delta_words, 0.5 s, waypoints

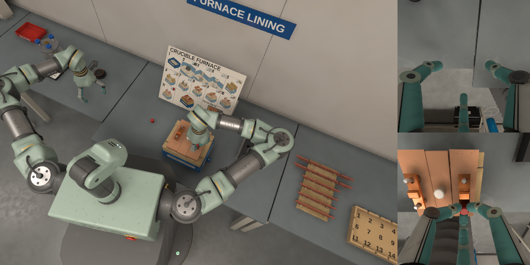R 48 986 438, 0 100 0, 57 0 -82, 11, tips 0 -13 146, 13 7 146, -12 7 146. L -465 1012 714, 0 100 0, 99 0 10, 90, tips 0 54 147, 46 -27 147, -46 -27 147. Base. Camera 1953, 5 89 45, 100 -6 0

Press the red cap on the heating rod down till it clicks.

R right 1 up 2 away 2 open 8t500495500i504503500m496502500 L open 1t500501500i500500500m500500500 B500500500
